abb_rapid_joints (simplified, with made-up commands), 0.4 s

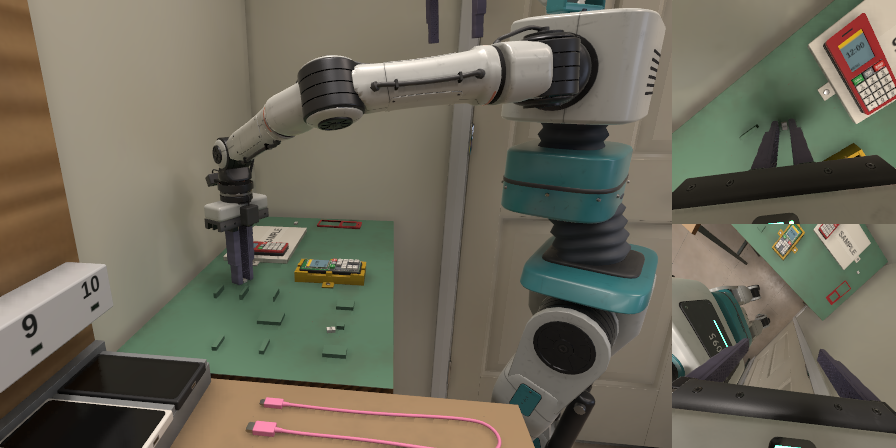R joints 153 7 -106 77 151 -107 0, 313 -27 504, -4 -11 -99, 92 -40 1, 128. L joints 83 49 -108 62 -83 68 -164, 543 424 14, 0 0 -100, 7 -100 0, 19. Torso joints 390. Base. Camera -126 938 388, 60 -74 -30, -78 -63 0
T_ROB_R: MoveAbsJ [152.7,7.3,-105.6,76.7,150.6,-107.5,-0.3], v10, fine, tool0;
T_ROB_R: g_MoveTo 128.0;
T_ROB_L: MoveAbsJ [83.4,49.0,-107.7,61.7,-82.8,68.0,-164.3], v10, fine, tool0;
T_ROB_L: g_MoveTo 18.7;
Set_torso [390.0];
Set_base [0.0,0.0,0.0];

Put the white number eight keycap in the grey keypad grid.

T_ROB_R: MoveAbsJ [152.7,7.4,-105.6,76.8,150.6,-107.4,-0.3], v10, fine, tool0;
T_ROB_L: MoveAbsJ [83.8,49.2,-107.6,62.1,-82.9,68.4,-164.4], v10, fine, tool0;
T_ROB_L: g_MoveTo 8.8;
Set_base [-0.2,0.0,0.0];
